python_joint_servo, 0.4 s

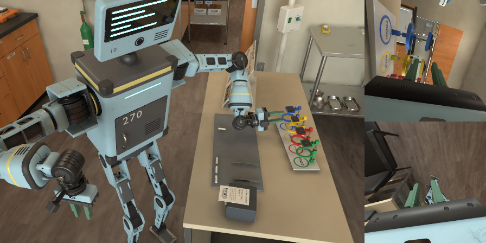R joints 111 84 -92 125 94 -96 -85, 334 -403 205, 0 -2 -100, -80 -59 1, 29. L joints 79 77 -119 109 -28 -101 46, 396 608 120, 60 79 13, -9 -9 99, 32. Torso joints 500. Base. Camera 968 -537 992, -60 52 -60, 66 75 -1
right.servo_j([1.939, 1.461, -1.604, 2.180, 1.647, -1.676, -1.486])
right.gripper.move(0.029)
left.servo_j([1.384, 1.347, -2.078, 1.899, -0.483, -1.758, 0.799])
left.gripper.move(0.032)
torso.move(0.500)
base.move(0.000, 0.000, 0.000)

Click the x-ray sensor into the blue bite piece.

left.servo_j([1.357, 1.401, -2.054, 1.907, -0.417, -1.807, 0.824])
